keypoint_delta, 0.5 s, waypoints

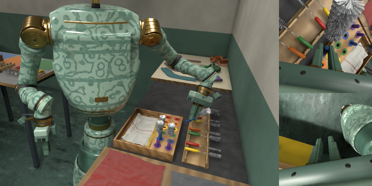R -352 600 671, 2 99 -13, -18 13 97, 15. L 279 520 837, -28 89 -36, -91 -37 -20, 13. Base. Camera 646, 2 43 90, 100 -5 0

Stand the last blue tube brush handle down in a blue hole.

L446519493492467455486454426 B500500500
